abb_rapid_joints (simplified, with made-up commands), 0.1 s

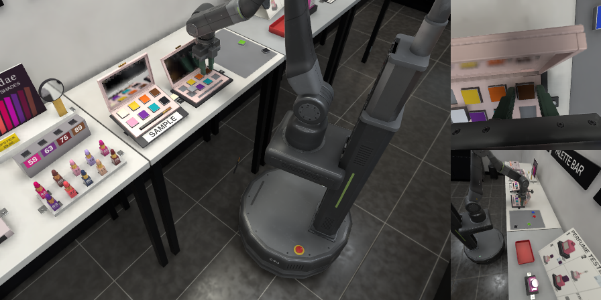R joints -2 28 92 0 59 16, 508 -47 885, 0 0 -100, -24 -97 0, 36. Torso joints 353. Camera -49 921 1708, 28 -58 -77, -89 -45 1
MoveAbsJ [-2.3,28.5,92.1,0.0,59.4,16.2], v10, fine, tool0;
g_MoveTo 35.6;
Set_torso [353.1];

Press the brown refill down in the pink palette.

MoveAbsJ [-2.2,28.8,92.4,0.2,59.0,16.1], v20, fine, tool0;
g_MoveTo 35.7;
